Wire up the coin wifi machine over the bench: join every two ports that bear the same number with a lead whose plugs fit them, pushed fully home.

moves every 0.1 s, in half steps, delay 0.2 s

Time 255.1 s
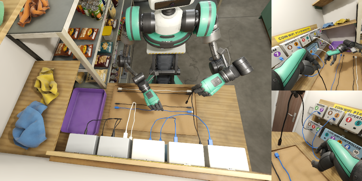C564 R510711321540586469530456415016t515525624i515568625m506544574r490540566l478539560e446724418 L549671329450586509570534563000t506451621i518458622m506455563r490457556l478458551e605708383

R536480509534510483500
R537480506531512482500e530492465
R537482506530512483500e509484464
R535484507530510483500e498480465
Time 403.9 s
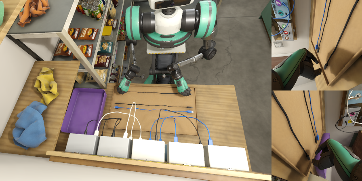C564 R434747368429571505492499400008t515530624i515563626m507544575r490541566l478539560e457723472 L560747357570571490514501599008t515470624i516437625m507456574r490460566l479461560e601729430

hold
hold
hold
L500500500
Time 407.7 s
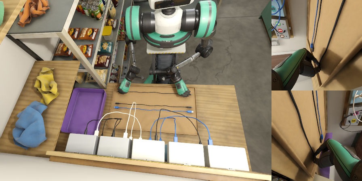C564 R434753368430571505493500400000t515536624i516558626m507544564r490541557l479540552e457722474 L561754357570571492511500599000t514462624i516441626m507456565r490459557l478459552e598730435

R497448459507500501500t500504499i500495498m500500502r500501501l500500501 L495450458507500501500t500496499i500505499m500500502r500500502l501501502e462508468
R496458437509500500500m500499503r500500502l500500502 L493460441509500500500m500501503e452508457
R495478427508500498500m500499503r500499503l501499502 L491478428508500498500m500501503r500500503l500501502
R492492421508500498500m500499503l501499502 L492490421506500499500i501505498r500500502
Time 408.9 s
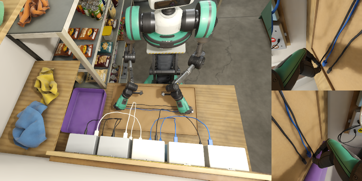C564 R431745334430570515492514401000t515535625i516557626m507544568r490542560l479540554e455729431 L557746323571570503510486599000t515464625i516442625m507456567r490459560l478460554e579727408

Ri501495499 Lt500496499i500505498
Lr500500501
Rm500500501 Lm499500501
Ll500500501
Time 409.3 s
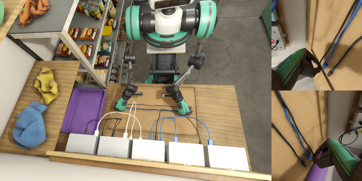C564 R431746333430570515493514401000t515535625i516557626m507544567r490542560l479540554e455729430 L557747322571570502511486598000t515464624i516442626m507456567r490459559l478460554e579727407

hold
hold
R501506502 L500506500
R501512502t500504499r500500501l500500501 L500514500i501504499l501500500
R500516500i500496499m500500501 L500516500t500496499i500503499m500500501
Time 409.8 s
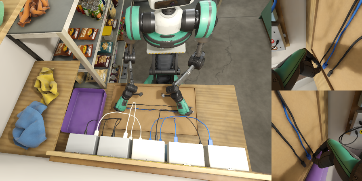C564 R431746333430570515493514401000t515535625i516557626m507544568r490542560l479540554e455729430 L557747322571570502511486598000t515464625i516442626m506456568r490459560l478460555e579727407

R500514500 L500514500r500500501l501500501
R500510500t500503499m499500502r500499501l500500501 L500510500
R500506500 L501508502t501497499m500500501r500501501
R500506500r500499501l501500501 L501506502r500501501l500500501
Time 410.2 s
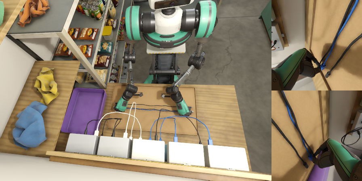C564 R431749333430570515493514401001t515535625i516558626m507544568r490542561l478540555e455729431 L557750322571570502511486598000t515464625i516441626m506456569r490459561l479460555e579728408

R501506502i500497499m500500501r500500501l501500501 L500506500m500500502
R501506502 L500508500i501503499r500500501
R500508500r500500501 L500508500
Rt502503499 Li500502500
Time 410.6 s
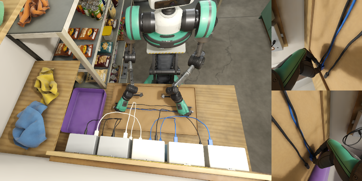C564 R431750333430570515493514401001t514534625i516557626m506544570r490541562l479540556e455729431 L557751322571570502511486599001t514464625i516441625m506456570r490459562l479460556e579728408

hold
hold
hold
R505484502499498498500t503507499i501496499m500500501l500500501 L502484499t503494499i501504499l500500501
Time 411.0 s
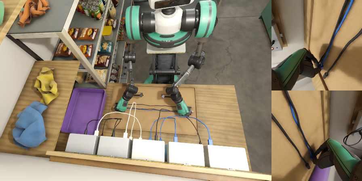C564 R431751333430570515493514401002t513534624i516557626m506544570r490541563l479540557e455729432 L557752322571570502511486598001t514465624i516441626m506456571r490459563l479460556e579728409

R514462502497492499500t504511497i502491497m500500499l500500499 L502466499500504500500t503489497i501509497m500500499l501500500
R533446504494482496500t503516495i503486495m500500497r500501497l500500498 L504450496502510499500t502485495i502514495m500500497r500499497l500500498
R551440508490472494500t501510497i501490497r500500497 L507444496503516496500t501491497i501509497r500500497
R563444514488466493500t501508498i501492497m500500497l501501498 L507446496503520496500t501493498i501507498m500500497l500500498
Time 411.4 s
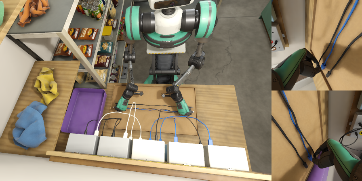C564 R433746333430571511497512401000t516535624i516557626m506544570r490541563l479540556e455729432 L557748322571570501513486598000t515463624i516441626m506456570r490459563l479460557e579728408

R569450513487464491500t501509497i501491496m500500497r500500497l501501498 L507450496505522497500m500500497r500500497l500499498
R575452512488464490500t502511497i502489496m500500497l500501498 L509452496505524497500m500500497e529494486
R578452508488464490500t502513496i502488496m500500497r500501497l500500498 L511450495504526496500l500499498e539492479
R582450504488464490500t502515495i502486495m500501498l500501498 L513448494504528496500r499499499e539490479
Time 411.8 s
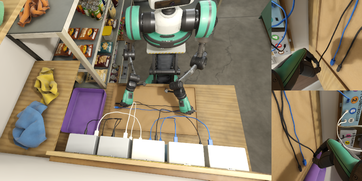C564 R447734335435575487523503403000t515535624i517557626m506544566r490541559l479541554e453729438 L559736321572569492527483595000t515463624i516441626m506456566r490459559l478459554e582727406

R588448497488464490500t502516494i502484494m500501498 L513446494505530497500
R589442487489464492500r499501499l500501499 L515444495505528497500
R590442480491466491500 L515444495504528496500
R590442471491468491500r499501499 L514442493504528496500
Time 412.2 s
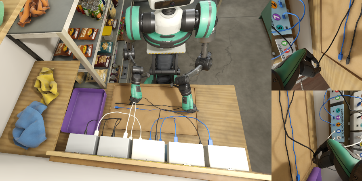C564 R466724335446576464547493412000t515536624i517557626m506545563r490542557l479542551e453729440 L562725319571567479546479586000t515463624i516441626m506456565r490458557l478459552e590725402

R590444466491470491500 L516444492505526497500
R591444464493470490500e507488425 L517444494505526497500
R590442465493470490500e496480419 L516442492504526496500
R587442464491470491500e502476423 L517440489504526496500e525474465
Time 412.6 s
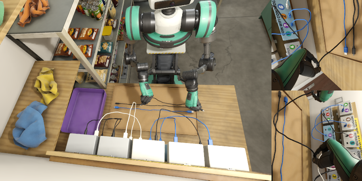C564 R486711328461576449566484426000t515536624i517557626m506545563r490543556l478542551e456729429 L565713317567566468561474575000t515463624i516441626m506456565r490458557l478459552e594722398

R588442465491470491500e498470423 L517442489505524497500e525470465
R590442466491470491500e498466425 L521442488505524497500t501492497i502508497m500500499e517472467
R588444465491470491500e495460427 L519440484505526497500t501493498
R588446465491468491500e500460433 L520440481504526496500i501508498
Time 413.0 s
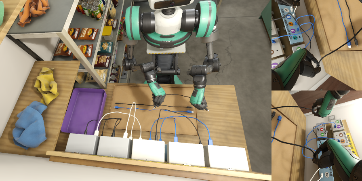C564 R505699320477575438579476443000t515536624i517557626m506545563r490543556l478542551e456724412 L568701315562566458573470561000t515463624i516441626m506456565r490458557l478459552e599717391

R587448464488468490500e498454432 L520440477504528496500t501492498i501508498
R590450460488468490500t501515495i502483493e494446434 L520440472504530496500t501490497i501510497r500499499
R587456455490466489500e493442436 L519438466505530497500t501488496i501511496m500499499l500500499
R584464449490466489500e496438442 L517438458505532497500t502487495i502513495
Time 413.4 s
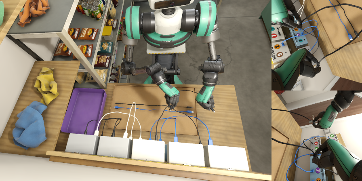C564 R525687313497571429588469464000t515536624i517557626m506545563r490543556l478542551e456715396 L572688310555566448583466544000t515463624i516441626m506456564r490458557l478459552e600710384

R574480443490468489500e495440449 L511444450504536496500t502485495i502514495e514440457
R550508430493478490500e495450462 L505452442504538496500t502484494i502516494m500500499e529430463
R524540421496486493500 L499462436505538497500i502516494l501499499e531428467
R503564416 L493472428504534498500e509436469
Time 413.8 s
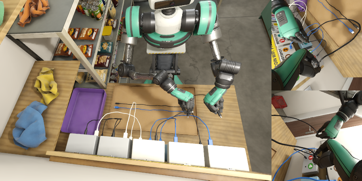C564 R543681302518566427591462488000t515536624i516557626m506545563r490543556l478542551e455702383 L575676300542567439590462521000t515463624i516442626m506455563r490457557l478459551e602699374

R494574416 L487482424502530499500r500500499
R490572420 L485490425502524499500
R491566428 L487494428502518499500
R493552445 L489498441500510500500
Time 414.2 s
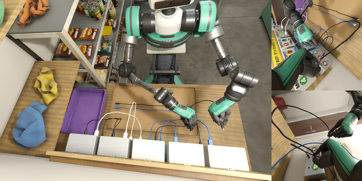C564 R545694284522565427591460492000t514536624i516557626m506545563r490543556l478542551e458697380 L573671284528569433592460497000t515463624i516442626m506455563r490457556l478458551e604685367

R496536464 L493500459
R497518481t502514496i502486495 L496502479499502498500
R499504494498500501500t501509497i501491497 L499500494t502487496i502513495
Rt501507498i501492498 L498498501498500501500t502492497i501509497r500499500
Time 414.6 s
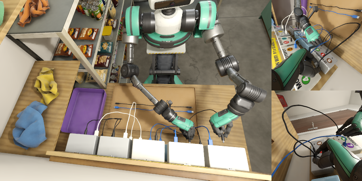C564 R544704274522565427591459491000t514535624i516557626m506545563r490543556l478542551e463695377 L571670273524569432591460491000t515463624i516442626m506455563r490457556l478458551e599676363

Rt501508498m500500501r500500501 L498500501t502493498i501507498
Rl500499501 Lm500500501r500500501l500501501
hold
hold
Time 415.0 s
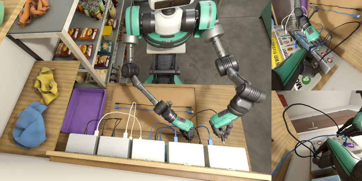C564 R544704274522564426591460492001t514535625i516557626m506545563r490542556l478542551e464695377 L571670273523569431591460491000t515463624i516442626m506455563r490457556l478458551e599676363

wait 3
L501498502
hold
hold
L500498500
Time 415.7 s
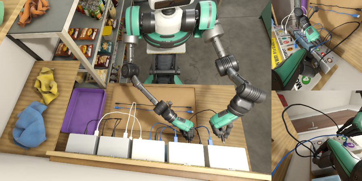C564 R544704274522564426591460492001t514535625i516557626m506545564r490542557l478541552e464695377 L571670273523569431591460491000t515463624i516441626m506455563r490457557l478459551e599676363

hold
R500500500 L499496498502500499500
R498502496504498500500 L499490494506504499500
R496502493508494498500 L497480490508506498500
R497500490 L496480488506506499500
R498500492504496498500 L498488487504504500500
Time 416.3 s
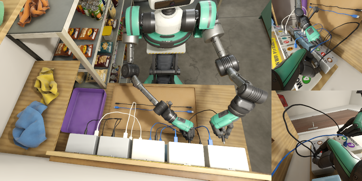C564 R543704273522565427591460492001t514535625i516557626m506545564r490542557l478541552e464695377 L571670272523570432591460489000t515463624i516441626m506455563r490457557l478459551e598674362

L499494494
hold
hold
hold
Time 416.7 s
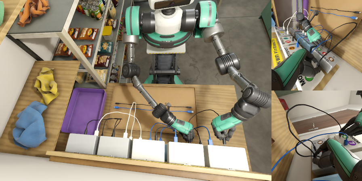C564 R543704272525567430591459493001t514535625i516557626m506545564r490542557l478541552e465693376 L570667270521572434591460485000t515463624i516441626m506455563r490457557l478459551e595668360

hold
hold
R501500497 L501500497t500493498m500500501l501500501
R501498497499500503500 L503500496
R500498496m500500501r500500501l501500501 L502500495r500501501
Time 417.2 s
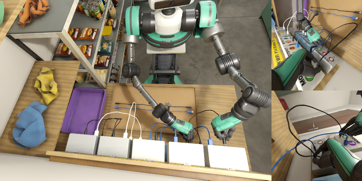C564 R543704272525567430591459493001t514535625i516557626m506545564r490542557l478541552e465693376 L570667270521572434591460485000t515463624i516441626m506455564r490457557l478459551e595668360

R501498493t501508498 L501500493t501494499i501507498m500501501
R500500491 L498500492
R498500492m500500501 L497500490t501494498l500500501
R497502490 L499500489
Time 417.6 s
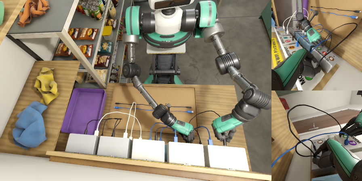C564 R543704270524567430591460493001t514535625i516557626m506545565r490542558l478541553e466692375 L571667268521572434591460485000t515464624i516441626m506456565r490458558l479459552e595667360

R496502488 L499500489t500493498m500500501
Rt501509497i501491497 Lt500492497i502508497m500499500
Rt501511497i502490497m500500499r500500499l500500499 Lt500491497i502510496m500499499r500499499l500500499
Rt501512496i502488496 Lt500490497i502511496m500499498
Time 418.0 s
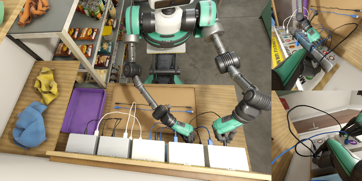C564 R543704269525567430591460494001t515534625i516557626m506545565r490542558l478541553e468691375 L570667267521572434591460485000t516463624i516441626m507456565r490458558l478459553e594665360

Rt501513496i502487495m500500498r500501498l500501499 Lt499488496i501512496r500499498l500499498
Rt501514496i502486495l500501499 Lt499487496i501513496
Rt501516495i502484494 L499502494t500486495i502514495m500500499
R497502490t501518494i503483493m500500499 L498502492t500485495i503515494
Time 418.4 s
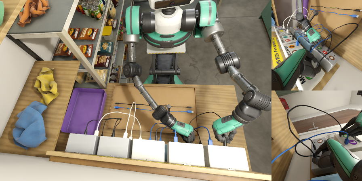C564 R543704269525567430591460494001t516535625i516556626m506545564r490543557l478542552e468691374 L570667267521572434591460485000t516463624i516442625m507455564r490457557l478458552e594665360

L496502491i503516494
R496502491 L496502491
L498504492
L498504492
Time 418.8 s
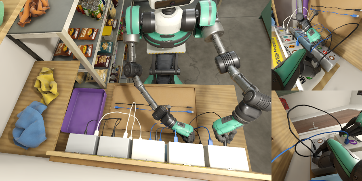C564 R543704269524567430591460494000t516535625i517556626m506545563r490543556l478542551e469690374 L570667267521572434591460485000t517463624i518443625m507455563r490457556l478458551e594664360

R498504492
R498502492 L496504493
hold
L496502493
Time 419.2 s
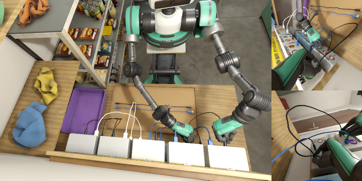C564 R543704269525567430591460494000t516535625i517556626m506545563r490543556l478542551e469690374 L570667267521572434591460485000t517463624i517442625m507455563r490457556l478458551e593664360

hold
hold
hold
hold
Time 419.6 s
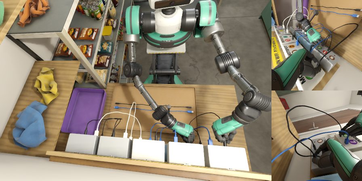C564 R543704269524567430591460494000t516535625i517556626m506545563r490543556l478542551e469690374 L570667267521572434591460485000t517463624i517442625m507455563r490457556l478458551e593664360

hold
hold
hold
hold
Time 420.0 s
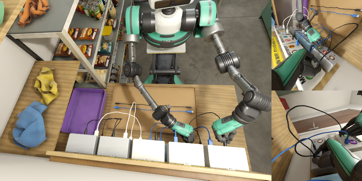C564 R543704269524567430591460494000t516535625i517556626m506545563r490543556l478542551e469690374 L570667267521572434591460485000t517463624i517442625m507455563r490457556l478458551e593664360

R496502491t501521492i502480491 Lt499481493i502519493
R495502489t503531486i505470485 L497504490t501471487i504528486
R496504487t503534484i503468482 L496504487t501468484i504531483
R500504487 L496504484i505532482
R496502478t504534484i504467481 L498504479
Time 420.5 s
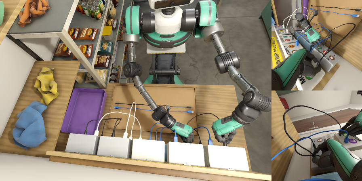C564 R542704268524567430591460493000t516536624i521555626m506545563r490543556l478542551e469690374 L570667267521572434591460485000t517462624i517443626m507455563r490457556l478458551e593664360

R493506472 L497508475
L497508475
L497506481
R496504491 L498502492
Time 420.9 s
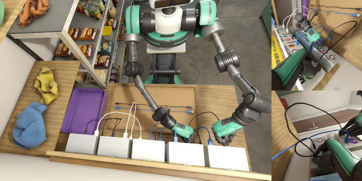C564 R543704267525567430591460494000t516536624i517555626m506545563r490543556l478542551e471688373 L570667265521572434591460485000t518461624i516443625m507455563r490457556l478458551e592662359

R498502501 L499500503
R499502503 L499500503
hold
hold
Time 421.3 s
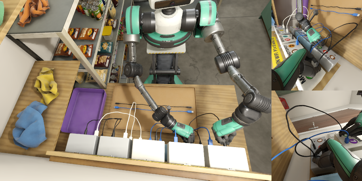C564 R543704268524567430591460493000t515536624i517556626m506545563r490543556l478542551e470689374 L570667266521572434590460485000t517461624i516443625m507455563r490457556l478458551e593663359

hold
Lt500474488i506529486
Rt504531486i506469484 Lt498481493i504522491m500500499r500499499
Rt504533485i506468483 Lt497487495i503516494
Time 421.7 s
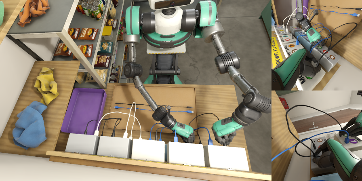C564 R543704268524567430591460493000t514536624i517556626m506545563r490543556l478542551e469690374 L570667266521572434591460485000t516461624i516443625m507455563r490457556l478458551e593664359

Rt504530486i505471484 Lt499493498i502509497
R499500498t503516494i503485493m500501503r500499502l501498502 Lt501498499i500501499m500500501r500501500
Rt501497499i499504498m500497506r500499505l501497504 L500500500t501500500i499499500
Rt501489500i498512499m500499510r500498505l501498507 Li499499500
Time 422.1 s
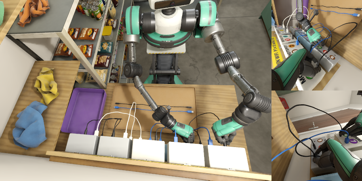C564 R543704268524567430591460493000t514536624i517556626m506545563r490543556l478542551e469690374 L570667266521572434591460485000t516463624i516442626m507455562r490456555l478458551e593664359

Rt500488500i497512500 Lt500501500i500498500
Rt500490501i498510501m500501505r500500502l500500504 Lt500501499
Rt500496500i500503500r500500502 Lt499508499i499492499m500500502r500501504l500501501
Rt500499500r500500502 Lt499512500i499492500m500502507l501503503
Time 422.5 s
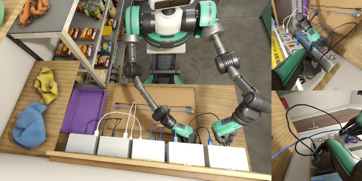C564 R543705267524567430591460493014t515526624i515568625m506544573r490541562l479539558e469690374 L570667266521572434591460485002t517465624i516440626m507455563r490457556l478458551e593664359

Rt500501500i500499500r500500502 Lt499509500m500501505r500502507l501502506
Rr500500502 Lm500502505l500500504
Lm500501504r500500504l500500503
Rr500499501 Lr500500502l500500502
